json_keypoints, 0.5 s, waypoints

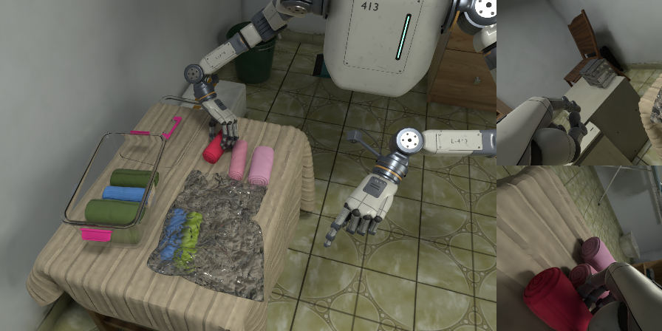R 82 -399 550, 41 -3 -91, 9 100 1, 35, tips 16 19 125, 21 69 126, 4 69 125, -13 66 123, -27 65 109. L 428 22 708, 33 -12 -94, -87 35 -35, 0, tips 32 -78 94, 29 -110 121, 5 -40 64, -10 -38 58, -22 -38 55. Camera 979 1 1458, -65 -23 -72, -31 95 -2
{"right": {"points": [33.1, -395.6, 659.1, 79.5, -426.7, 549.3, 84.5, -371.6, 549.7], "thumb": [15.9, 18.7, 124.5], "index": [20.9, 68.8, 125.8], "middle": [3.7, 69.3, 125.4], "ring": [-13.2, 65.5, 122.6], "little": [-27.2, 64.8, 109.3]}, "left": {"points": [387.5, 35.7, 820.3, 419.0, 25.1, 704.6, 436.3, 18.1, 711.7], "thumb": [32.5, -78.0, 94.4], "index": [28.6, -109.8, 121.4], "middle": [5.1, -40.2, 63.8], "ring": [-10.0, -37.5, 58.4], "little": [-22.2, -37.7, 54.9]}}

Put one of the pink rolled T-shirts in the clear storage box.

{"right": {"points": [39.1, -403.3, 713.5, 86.3, -423.4, 603.8, 89.3, -390.3, 604.1], "thumb": [16.9, 39.7, 119.5], "index": [21.0, 57.8, 122.8], "middle": [3.7, 64.3, 123.4], "ring": [-12.2, 61.4, 121.6], "little": [-27.0, 64.7, 109.3]}, "left": {"thumb": [32.2, -78.7, 94.6], "index": [28.5, -109.9, 121.3], "middle": [5.1, -40.2, 63.7], "ring": [-10.0, -37.5, 58.7], "little": [-21.9, -37.1, 54.7]}}
